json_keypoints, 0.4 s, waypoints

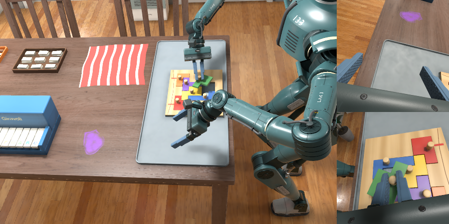R 449 -22 80, -10 70 -71, 99 13 -1, 14. L 515 325 149, 75 4 -66, 3 -100 -2, 110. Base. Camera 393 1077 1073, 12 -67 -74, -99 -9 -8
{"right": {"points": [461.4, -105.9, 164.5, 432.4, -24.0, 80.0, 465.8, -19.6, 79.6]}, "left": {"points": [424.8, 320.8, 228.1, 516.9, 260.6, 147.6, 512.4, 390.1, 149.9]}, "base": [0.0, 0.0, 0.000]}

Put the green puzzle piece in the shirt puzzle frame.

{"right": {"points": [474.6, -89.6, 148.4, 419.9, -21.9, 65.2, 437.1, -11.4, 64.9]}, "left": {"points": [425.5, 321.8, 228.5, 516.6, 260.7, 147.6, 513.9, 390.2, 150.3]}, "base": [0.0, -0.1, 0.000]}
